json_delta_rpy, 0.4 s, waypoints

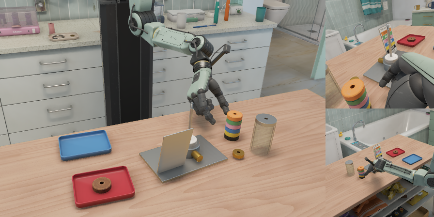R 657 152 913, 58 37 -72, 54 -84 0, 41, tips 19 15 149, 20 97 150, 8 52 89, -14 48 79. Camera 1489 -292 1438, -84 26 -48, 28 96 3

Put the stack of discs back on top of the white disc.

{"arm": {"position": {"x": 42.5, "y": 27.4, "z": -45.8}, "rotation": {"roll": 0.0, "pitch": 0.1, "yaw": 0.1}, "grip": 0.36, "thumb": {"thumb_x": 0.2, "thumb_y": -0.6, "thumb_z": 0.0}, "index": {"index_x": 0.0, "index_y": 0.1, "index_z": 0.0}, "middle": {"middle_x": 0.0, "middle_y": 0.0, "middle_z": 0.1}, "ring": {"ring_x": 0.0, "ring_y": 0.0, "ring_z": -0.4}}}
